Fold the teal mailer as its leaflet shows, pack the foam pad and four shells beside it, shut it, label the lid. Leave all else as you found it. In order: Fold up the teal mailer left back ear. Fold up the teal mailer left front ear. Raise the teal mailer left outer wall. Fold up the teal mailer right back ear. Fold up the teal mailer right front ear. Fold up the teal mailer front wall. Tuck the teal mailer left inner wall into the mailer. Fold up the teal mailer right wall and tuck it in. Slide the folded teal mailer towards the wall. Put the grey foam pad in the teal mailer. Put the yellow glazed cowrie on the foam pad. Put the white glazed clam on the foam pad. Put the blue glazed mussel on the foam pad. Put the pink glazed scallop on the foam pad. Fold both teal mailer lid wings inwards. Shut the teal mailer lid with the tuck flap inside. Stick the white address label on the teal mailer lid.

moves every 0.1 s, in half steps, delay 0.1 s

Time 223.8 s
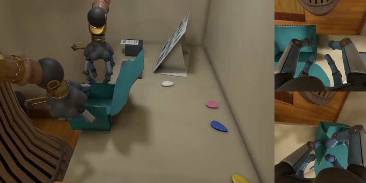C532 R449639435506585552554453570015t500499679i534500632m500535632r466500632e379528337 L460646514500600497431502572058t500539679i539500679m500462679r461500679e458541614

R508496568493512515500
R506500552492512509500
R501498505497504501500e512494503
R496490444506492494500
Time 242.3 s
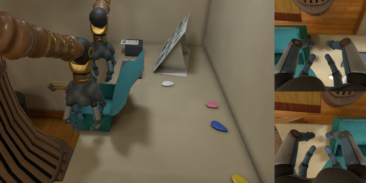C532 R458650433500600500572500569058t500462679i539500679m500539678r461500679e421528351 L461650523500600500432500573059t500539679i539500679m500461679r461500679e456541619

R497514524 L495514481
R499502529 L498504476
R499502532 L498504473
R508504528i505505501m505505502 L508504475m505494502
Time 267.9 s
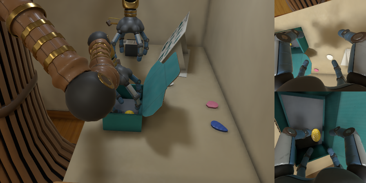C532 R495648468538593499563473427088t500447679i554500679m500554679r446500679e476576366 L496627543502599485447513584150t500588679i582500679m500419679r419500679e471504640

R509400496500498535500 L538484507504484500500t500492500i489500500m500512500r512500500e513482487
R529394494500494523500 L541486509504484500500t500491500i489500500m500512500r512500500
R550392495498490511500e536440498 L544488508503484502500t500491500i488500500m500512500r512500500
R563396492497488505500e538430499 L545492506503484502500t500491500i488500500m500512500r512500500
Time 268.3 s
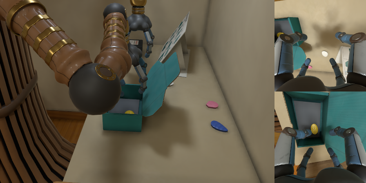C532 R499626467520598500569486429088t500447679i554500679m500554679r446500679e479570364 L505624545502599489437510577126t500578679i569500679m500433679r433500679e473500637

R575402492498488503500e535430500 L546496505504484500500t500491500i488500500m500512500r512500500
R582408491498486503500e532434501 L546498502504486500500t500489500i488500500m500512500r511500500
R586412489498486503500e530434504 L546500502504486500500t500488500i494500500m500506500r505500500
R592418490499486502500e528434508 L546506502504486500500t500488500i494500500m500505500r504500500
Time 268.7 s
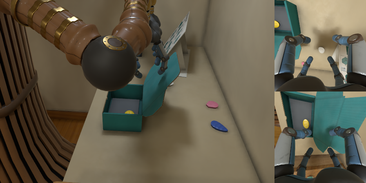C532 R516605466517599500577487437088t500447679i554500679m500554679r446500679e487555365 L516623546501600492428507569100t500566679i555500679m500446679r446500679e477500634

R598428492499484502500 L544510501504488500500t500487500m500502500
R605442489498482503500 L545512499504490500500t500497499i493500499m500506499r506500499
R610458487496480502500e524460522 L545514499504488500500t500498500i499500500m500501500r501500500
R615484488496480502500e526468530 L543518498503488499500t500498500
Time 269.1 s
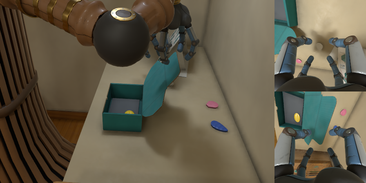C532 R538590464514599501585489448088t500447679i554500679m500554679r446500679e493542367 L526626547501600495422504562084t500554679i550500679m500451679r450500679e482503631

R614512489498480503500e524484533 L540520499503490499500t500496500i501500500m500498500
R607542490499480502500e520504536 L539522498503492499500
R596568488498480499500e516520535 L537524497503492499500
R582588489498482499500e516532540 L535528496503492499500
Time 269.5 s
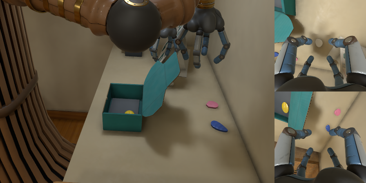C532 R563595462509600501592492462088t500447679i554500679m500554679r446500679e498538374 L536631547500600497417502556082t500551679i550500679m500450679r450500679e487507626

R567600489498486499500e510552541 L534530495503492499500
R556608492498488499500 L531532495503492499500
R547614491498488499500 L528532496503492499500
R540616492498488499500 L519526495503494499500e522522476
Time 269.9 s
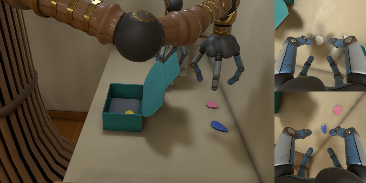C532 R578617460507600501596493473088t500447679i554500679m500554679r446500679e500547383 L543639546500600499414500551082t500551679i550500679m500449679r449500679e492513622

R532612494498490499500 L508520498501496498500
R519590495499492497500 L501508498501498498500
R507564497498494496500
R500530496 L498496499
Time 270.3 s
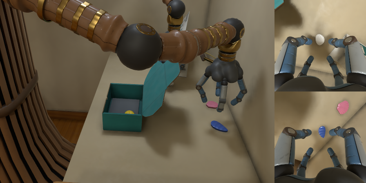C532 R585639459506600500598494480088t500447679i554500679m500554679r446500679e501556391 L546642546500600500413500548082t500551679i550500679m500449679r449500679e495517619

hold
hold
hold
hold
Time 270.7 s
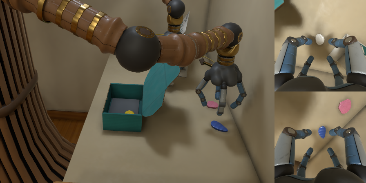C532 R585641459507600499598493481088t500447679i554500679m500554679r446500679e500558392 L546642546500600500413500549082t500551679i550500679m500449679r449500679e495516619

R504534500502504501500e505512522 L497534498500502500500
R511570502502508501500e505526538 L498568496500506500500
R512582503500508500500e503534546 L498580496500506500500
R512570500501508498500e502532543 L498570499498506499500
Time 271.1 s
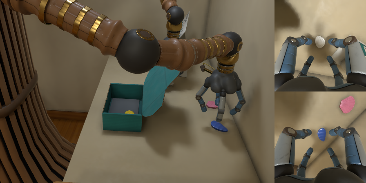C532 R587651459506600500597494477088t500447679i554500679m500554679r446500679e501561395 L546652546500600500414500551082t500551679i550500679m500449679r449500679e496522618

R504560500e498526534 L496558500
R498548499 L496546500
R497534498 L497534498501500498500
R498524496 L497524498
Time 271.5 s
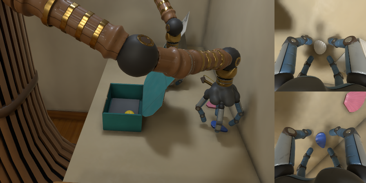C532 R589664460506600500596494474088t500447679i554500679m500554679r446500679e500566402 L546665546499600499415500553082t500551679i550500679m500449679r449500679e497532616

R498512499 L498510499
hold
L498498499
Rt500499500
Rt500503500i498500500m500498500r503500500 Lt500497500i497500500m500503500r503500500
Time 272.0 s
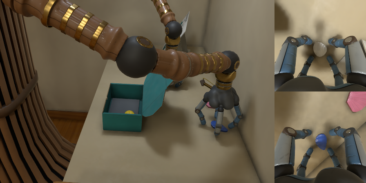C532 R589666459506600500596494475088t500447679i554500679m500554679r446500679e500568403 L546667546500600500415500553082t500551679i550500679m500449679r449500679e497534615

R498500499500500500500t500508500i492500500m500492500r508500500 Lt500491500i492500500m500508500r509500500
R498502499501500503500t500512500i488500500m500489500r512500500 Lt500488500i488500500m500512500r512500500
R498502499500500504500t500512500i489500500m500489500r512500500 Lt500488500i488500500m500512500r512500500
R498502499500500504500t500512500i488500500m500488500r512500500 Lt500488500i488500500m500512500r513500500
R498502499501500505500t500512500i488500500m500488500r512500500 Lt500488500i488500500m500512500r513500500
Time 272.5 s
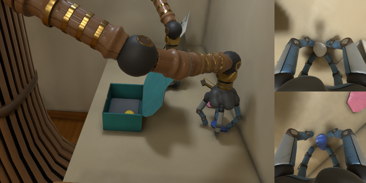C532 R589667460504600500597496475068t500457679i544500679m500545679r456500679e500568405 L546667546500600500415500553061t500540679i540500679m500459679r460500679e497534615

R498502499501500505500t500512500i488500500m500492500r512500500 Lt500488500i498500500m500512500r505500500
Rt500512500i488500500m500504500r512500500 Lt500498499i496500498m500503499r504500498
R497500498499500502500t500499500i501499500r513500500 Lt500495496i490501495m500506496r510500495
Rt500504497i494498497m500492497r505500497 L498502496t500494496i489501496m500508495r511500495
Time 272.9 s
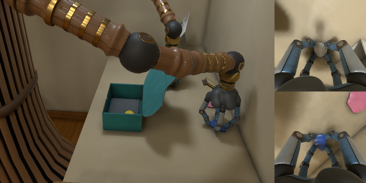C532 R589667460500600501597500475050t500468680i534501680m500537679r468500680e501567408 L546666546500600500415500553047t500533681i537499680m500466681r464500681e497534615

Rt500505496i489497495m499487497r507499495 L498500496i491501497
Ri487499495r504500495
Ri489499495m500492498 L498500499m499504499r508500497
Ri490499496 Lt500497498i492500497m500505498r508500497
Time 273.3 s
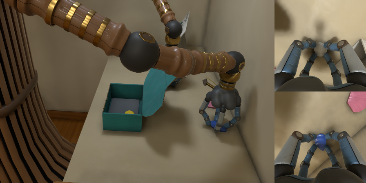C532 R589667460500600500597500475048t500469679i534501679m500536679r471499678e502567409 L546666546500600500415500553040t500529678i532500678m500470677r468500678e497534615

R497502498i493498497 L497500498t500496498i491500497m500506498r509500497e504502493
Lt500496498i490500496m500508497r510500496e504500493
Ri495499498m499493498r504501499 L498498499t500496498i489500495m499509496r511500495
R495502497 L498494499t500496498i488500495m499510496r512500495
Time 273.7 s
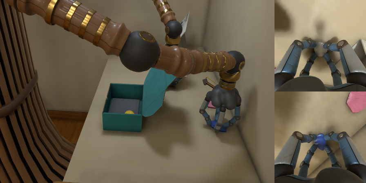C532 R589666460500600500597500475043t500471678i531501678m501534678r471499677e502567409 L546666546500600500415500553037t500527677i532500679m501470678r469500678e497533614

R495500497 L498488499t500495498i486500494m499511495r513500494
Rt500504499i493499498m499492497r506501498 L497480498r514499494
R497498498t500505498i492499497m499491496r507501497 L497470498
R497494498i491499496m499490496r508501496 L498454499t500494497
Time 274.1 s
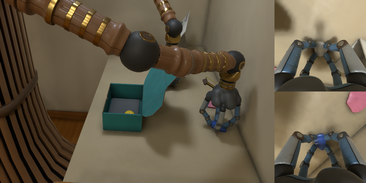C532 R589666460500600500597500475042t500472677i531501678m501533678r471499678e502567409 L546664546500600500415500553037t500528677i532500679m501471678r469501678e497532615

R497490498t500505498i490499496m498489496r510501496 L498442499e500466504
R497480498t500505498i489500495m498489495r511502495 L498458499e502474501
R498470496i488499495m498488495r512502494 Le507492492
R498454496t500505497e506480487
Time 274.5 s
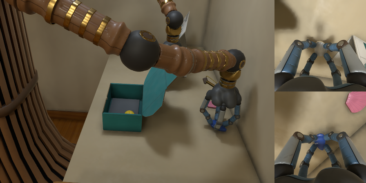C532 R589664460500600500597500475037t500474677i530501678m502531677r471498678e502566408 L546654546500600500415501553037t500527677i532500679m501471678r469501678e496525617

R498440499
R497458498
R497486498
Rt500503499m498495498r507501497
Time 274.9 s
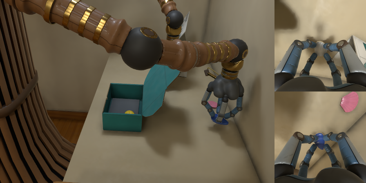C532 R589655459500600500597500475027t500477675i523500675m502524675r476499675e503562403 L546655546500600500415500553037t500527677i532500679m501471678r469501678e496524617

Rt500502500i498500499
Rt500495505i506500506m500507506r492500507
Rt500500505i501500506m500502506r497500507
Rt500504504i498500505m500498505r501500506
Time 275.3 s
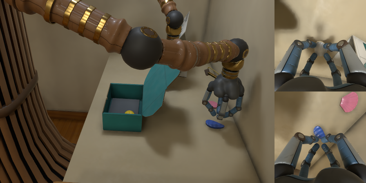C532 R589655460500600500597500475022t500479675i519500674m500521674r482500673e503562403 L546655546500600500415500553037t500527677i532500679m501471678r469501678e496524617

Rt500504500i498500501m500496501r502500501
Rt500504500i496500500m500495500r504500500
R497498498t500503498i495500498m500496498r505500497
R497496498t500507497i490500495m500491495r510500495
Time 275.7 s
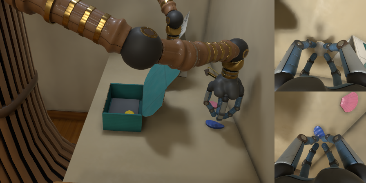C532 R589655460500600500597501475019t500481679i519500679m500520679r481500679e503562403 L546655546500600500415500553037t500527677i532500679m501471678r469501678e496524617

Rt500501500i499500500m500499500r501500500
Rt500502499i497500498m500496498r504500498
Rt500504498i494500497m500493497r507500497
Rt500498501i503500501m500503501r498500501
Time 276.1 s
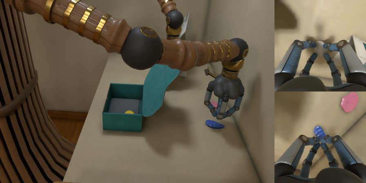C532 R589654459500600500597501475011t500485678i514500677m500516677r486500677e503562403 L546655546500600500415500553037t500527677i532500679m501471678r469501678e496524617

R497498498501496498500t500491502i511500503m500510503r489500503 L491486499501504498500
R495498501501484498500t500485502i517500503m500516503r483500503 L478466501503512499500
R493496503498474499500t500482501i519500502m500518502r481500502 L455446505503522499500
R493494503498472499500t500482501i519500501m500518501r480500501 L427432509504534498500e477436526
